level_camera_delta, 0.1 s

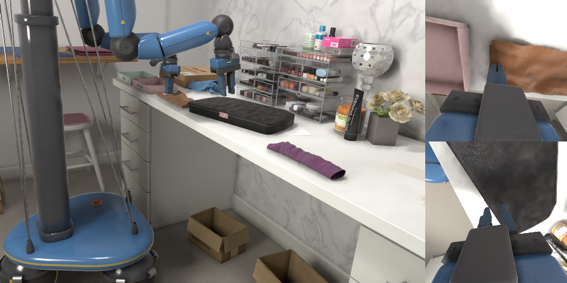R 67 264 1328, 15 99 9, 84 -17 52, 25. L -177 352 1699, 0 100 0, 52 0 -85, 2. Base. Camera 1126, 2 32 95, 100 -6 0

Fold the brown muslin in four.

R500500500 L502497497500500500526 B500500500
